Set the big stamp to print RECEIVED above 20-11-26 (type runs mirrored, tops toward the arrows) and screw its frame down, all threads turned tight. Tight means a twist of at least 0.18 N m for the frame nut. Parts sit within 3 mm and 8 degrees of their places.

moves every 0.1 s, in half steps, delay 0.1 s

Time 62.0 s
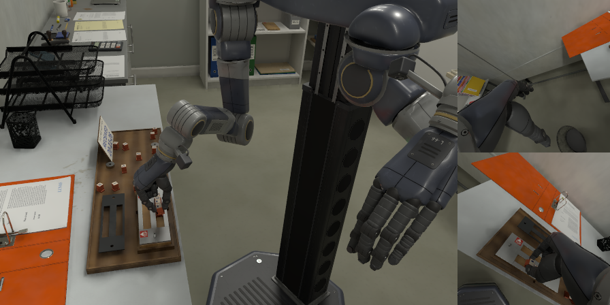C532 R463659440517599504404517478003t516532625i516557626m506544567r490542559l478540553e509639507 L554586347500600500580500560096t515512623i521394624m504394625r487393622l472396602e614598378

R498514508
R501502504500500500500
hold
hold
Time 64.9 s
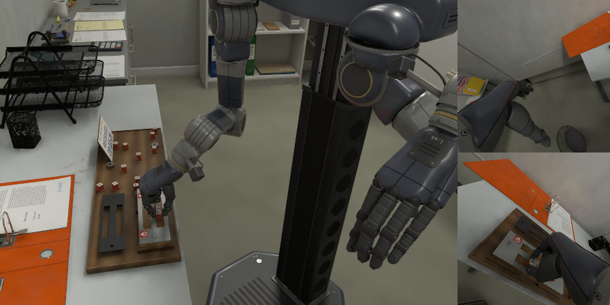C532 R462664442500600501402500480004t515532625i516558626m506544567r490542559l478540553e505639519 L554586347500600500580500560096t515512623i521394624m504394625r487393622l472396602e614598378

Rt500496500i499504500
Ri499506500m500500502r500499503l500499502
Rt500501500m500501504r500498503l500499504
Rr500498504
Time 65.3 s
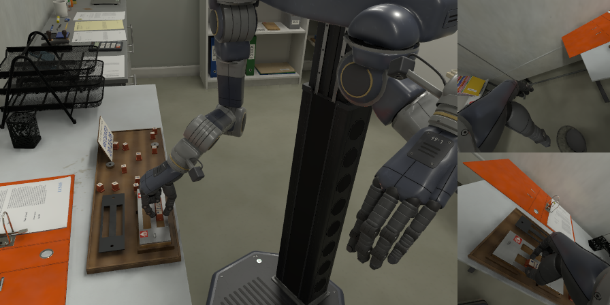C532 R462664442500600502402500480010t515528625i516562626m506544567r490542559l478540554e505639519 L554586347500600500580500560096t515512623i521394624m504394625r487393622l472396602e614598378

Rt500502500m500501503r500499503l501500504
R500496502i500500499m500500502l501500502
R500482502m500500502r500500502
R498470508498504501500r500500502l500500501
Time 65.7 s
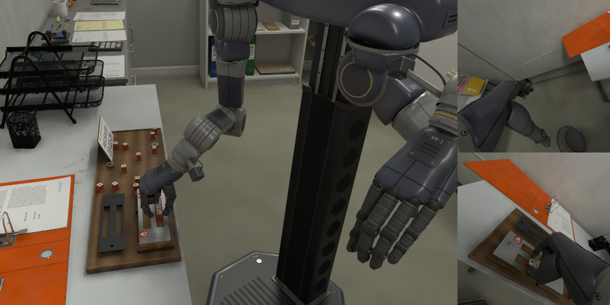C532 R462664442500600502402501480010t515529625i515565626m506545571r490540564l478539559e505639519 L554586347500600500580500560096t515512623i521394624m504394625r487393622l472396602e614598378

R487474534498526500500m500500501
R473484563500550500500t500499500i500501501m500499501
R463492581500568500500
R458498590500576500500i500501500m500499501
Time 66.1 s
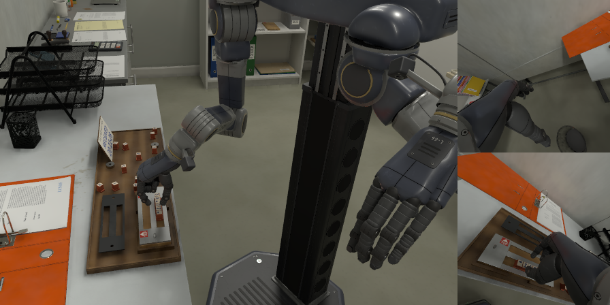C532 R459659448500600501400500499010t515529625i515565625m506545573r490540566l478539559e506639518 L554586347500600500580500560096t515512623i521394624m504394625r487393622l472396602e614598378

R459500595500578500500m500499501
R459500595502578500500m500500501
R457500594502578500500
R457500594500578500500
